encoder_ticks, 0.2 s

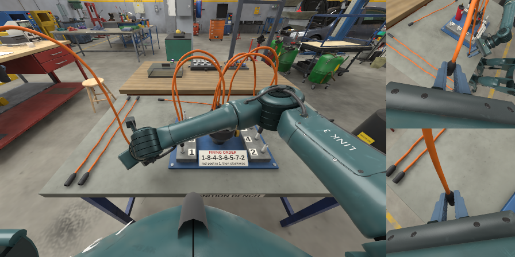R joints 90 -4 -101 100 -129 59 68, 385 203 77, 40 48 -78, 77 -64 -1, 15. L joints 116 79 -84 66 -49 104 -60, 428 471 358, 30 -69 -66, -91 -41 2, 15. Torso joints 329. Base. Head 0 43. Camera 112 0 462, 73 0 -68, 0 -100 0
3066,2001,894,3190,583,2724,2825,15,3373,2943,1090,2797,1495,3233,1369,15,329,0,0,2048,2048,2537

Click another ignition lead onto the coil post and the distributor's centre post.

3119,2061,938,3314,585,2787,2881,0,3348,2966,1082,2899,1531,3155,1404,0,330,0,0,2048,2047,2537
